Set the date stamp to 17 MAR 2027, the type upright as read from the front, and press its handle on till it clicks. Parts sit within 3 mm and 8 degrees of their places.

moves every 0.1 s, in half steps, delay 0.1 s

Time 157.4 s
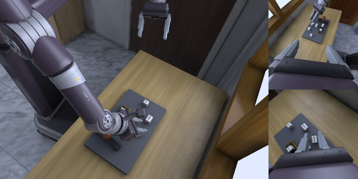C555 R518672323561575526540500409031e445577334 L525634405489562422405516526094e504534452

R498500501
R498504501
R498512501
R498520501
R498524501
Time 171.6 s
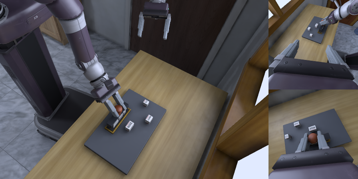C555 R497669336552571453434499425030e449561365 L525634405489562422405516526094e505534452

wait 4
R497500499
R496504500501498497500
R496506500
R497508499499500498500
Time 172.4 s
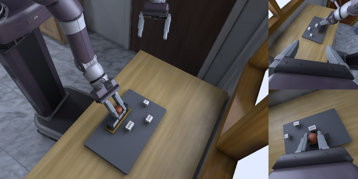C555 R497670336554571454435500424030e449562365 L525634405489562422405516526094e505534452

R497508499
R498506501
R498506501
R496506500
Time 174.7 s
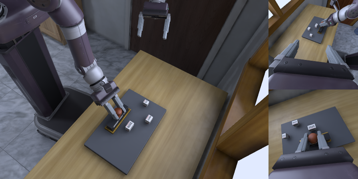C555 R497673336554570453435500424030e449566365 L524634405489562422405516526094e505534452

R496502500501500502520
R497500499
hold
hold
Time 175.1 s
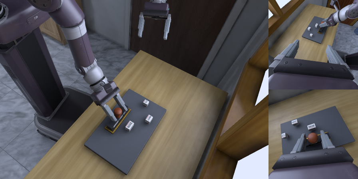C555 R497674336554570453435500424050e449566365 L525634405489562422405516526094e505534452

R496496502
R493488505
R490476507e503474503 Le500502500
R481454512e501452508 Le498502501
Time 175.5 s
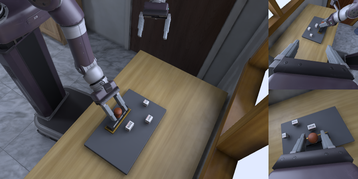C555 R496672337554570453435500424050e449563365 L525634405489562422405516526094e505534452

R474434520500500500510
R469422524
R470416526
R472428521500500500500e489428516 Le498502501
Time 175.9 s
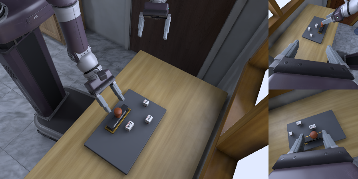C555 R491657341554570454435500424060e445546369 L525634405489562422405516526094e504534452

R479446516
R489468509
R495486502
R497494499
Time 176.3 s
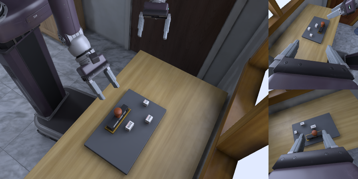C555 R487647345554570454435500424060e443538371 L525634405489562422405516526094e504534452

hold
hold
hold
hold
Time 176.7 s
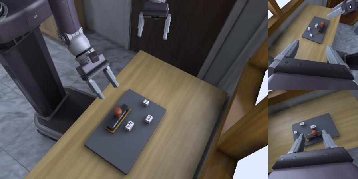C555 R487647344554570454435500424060e443538371 L525634405489562422405516526094e504534452

hold
hold
hold
hold
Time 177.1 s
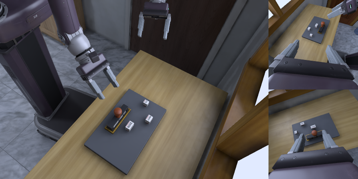C555 R487647344554570454435500424060e443538371 L525634405489562422405516526094e504534452

done
